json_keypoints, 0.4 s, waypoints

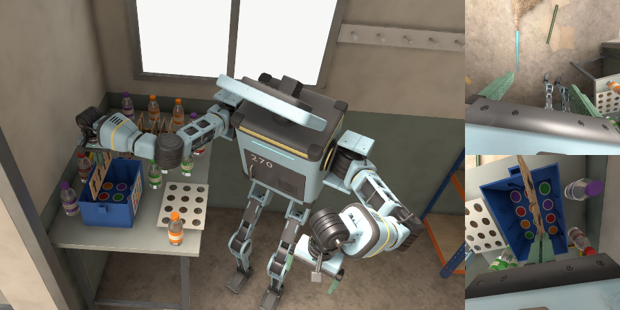R 441 -581 237, -1 0 -100, 50 -87 -1, 2. L 528 308 377, 0 0 -100, 0 -100 0, 110. Base. Camera 1113 356 1255, -66 -35 -66, -52 85 7
{"right": {"points": [442.1, -581.7, 357.5, 435.9, -571.6, 237.6, 447.0, -590.9, 237.4]}, "left": {"points": [528.1, 307.8, 496.9, 528.3, 242.5, 377.0, 528.1, 372.5, 376.7]}, "base": [0.0, 0.0, 0.000]}

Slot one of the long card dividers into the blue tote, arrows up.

{"right": {"points": [441.9, -581.5, 264.0, 435.6, -571.1, 144.1, 447.1, -591.1, 144.0]}, "left": {"points": [528.2, 307.7, 496.9, 528.4, 242.5, 377.0, 528.2, 372.5, 376.8]}, "base": [-0.1, -0.2, 0.000]}
